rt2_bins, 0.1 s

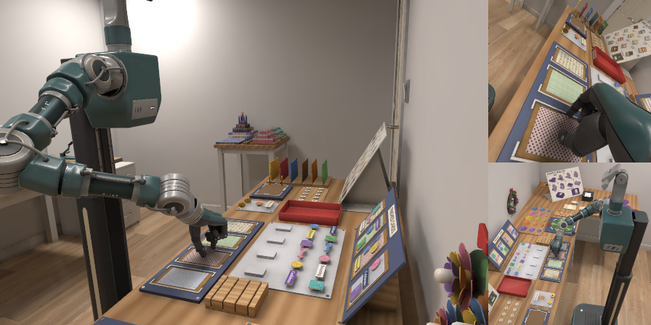R 378 -169 17, 2 9 -100, 23 97 9, 12, tips 15 28 123, 15 67 125, 6 44 73, -10 40 65, -22 40 58. Base. Camera 739 -920 420, -31 93 -21, 95 31 -4

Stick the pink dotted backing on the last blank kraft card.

0 128 128 129 128 128 128 213 128 130 128 128 129 128 128 128 128 128 128 128 128 128 128 128 128 128
